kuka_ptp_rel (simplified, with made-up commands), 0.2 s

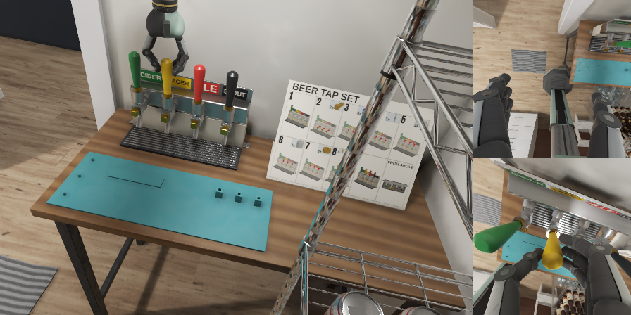R joints 108 25 -133 70 -61 27 -158, 648 -273 274, -1 0 -100, 39 -92 -1, 27, tips 0 -22 146, 23 21 146, 0 23 147, -23 20 146. L joints 143 19 -128 93 -72 48 -115, 537 145 543, 0 0 -100, 0 -100 0, 126, tips 0 76 145, 23 -74 147, 0 -74 147, -23 -74 147. Torso joints 898. Base. Camera -111 -552 671, 75 5 -66, 17 -98 12

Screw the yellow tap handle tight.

R: PTP_REL {A1 -0.52, A2 0.17, A3 1.15, A4 -0.42, A5 -1.07, A6 -0.53, A7 4.57}
R: GRIP(11.4)
R: SET_thumb({thumb_x 0.0, thumb_y 5.8, thumb_z -3.3})
R: SET_index({index_x 0.0, index_y -0.8, index_z -1.0})
R: SET_middle({middle_x 0.0, middle_y -1.1, middle_z -1.6})
R: SET_ring({ring_x 0.0, ring_y -0.9, ring_z -1.0})
